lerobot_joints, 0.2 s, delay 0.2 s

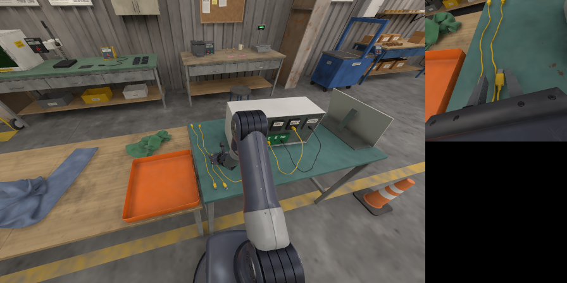R joints -8 62 95 -36 -34 -163, 626 153 36, 70 43 -58, 52 -85 0, 35. Torso joints 591. Base. Head 0 45. Camera 23 154 760, 71 0 -70, 0 -100 0
{"j1.pos": -7.9, "j2.pos": 61.7, "j3.pos": 94.6, "j4.pos": -35.8, "j5.pos": -33.9, "j6.pos": -163.1, "grip.pos": 32, "t1.pos": 591.4, "forward.pos": 0.0, "left.pos": 0.0, "turn_left.pos": 0.0, "pan.pos": 0.0, "tilt.pos": 44.7}

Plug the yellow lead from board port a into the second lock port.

{"j1.pos": -8.1, "j2.pos": 63.2, "j3.pos": 93.1, "j4.pos": -35.3, "j5.pos": -33.5, "j6.pos": -163.7, "grip.pos": 30, "t1.pos": 591.4, "forward.pos": 0.0, "left.pos": 0.0, "turn_left.pos": 0.0, "pan.pos": 0.1, "tilt.pos": 44.7}
